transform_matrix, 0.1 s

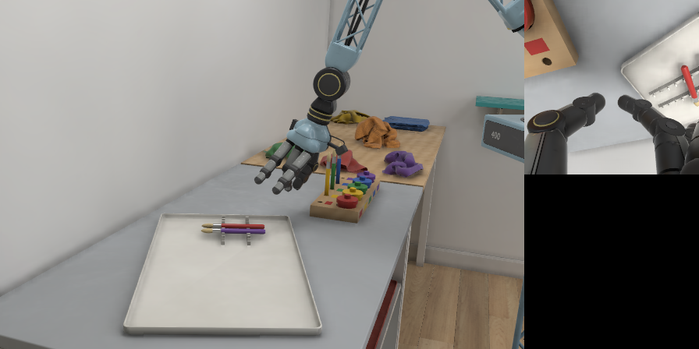R 604 -258 101, 26 -15 -95, 73 68 9, 16, tips 0 -21 176, 30 125 157, 0 19 178, -30 119 162. Base. Camera 962 1181 510, -18 -95 -25, -98 18 4
matrix: -0.638 0.725 0.259 0.604 0.714 0.683 -0.154 -0.258 -0.288 0.087 -0.954 0.101; gripper: 0.016; thumb: 0.000 -0.021 0.176; index: 0.030 0.125 0.157; middle: 0.000 0.019 0.178; ring: -0.030 0.119 0.162
base: 0.000 0.000 0.000

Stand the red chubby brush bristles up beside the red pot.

matrix: -0.760 0.626 0.174 0.633 0.637 0.771 0.010 -0.243 -0.128 0.119 -0.985 0.096; gripper: 0.017; thumb: 0.000 -0.021 0.175; ring: -0.030 0.124 0.156
